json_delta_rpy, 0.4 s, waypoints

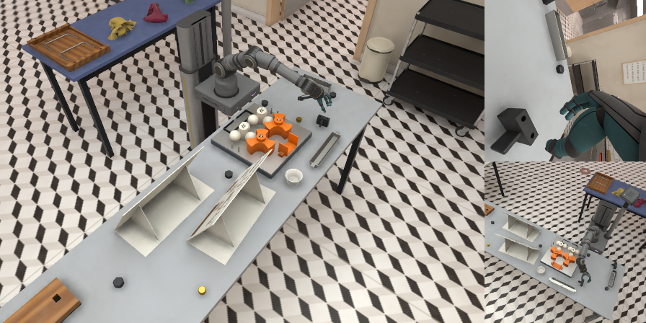R 642 121 111, 49 7 -87, -14 99 0, 44, tips 13 11 104, 20 68 105, 5 67 105. Base. Camera 1192 -1293 1334, -41 52 -75, 78 62 1

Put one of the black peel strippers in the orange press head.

{"arm": {"position": {"x": 18.6, "y": -6.9, "z": -68.3}, "rotation": {"roll": 0.1, "pitch": -0.4, "yaw": 0.1}, "thumb": {"thumb_x": 0.1, "thumb_y": -0.3, "thumb_z": 0.0}, "index": {"index_x": 0.0, "index_y": 0.4, "index_z": 0.0}, "middle": {"middle_x": 0.0, "middle_y": 0.2, "middle_z": 0.0}}}
